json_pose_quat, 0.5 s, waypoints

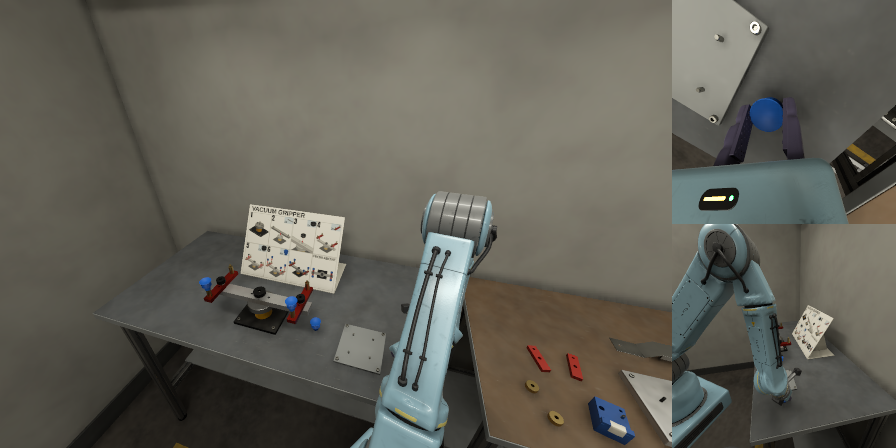R 271 -340 37, 44 -7 -89, -17 -99 0, 35. Base. Camera 11 128 746, 68 -54 -50, -62 -79 0
{"arm": {"position": [0.271, -0.340, 0.037], "rotation": [0.017, 0.969, -0.081, 0.231], "gripper": 0.035}, "base": [0.000, 0.000, 0.000]}

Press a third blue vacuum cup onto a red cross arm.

{"arm": {"position": [0.270, -0.330, 0.110]}}
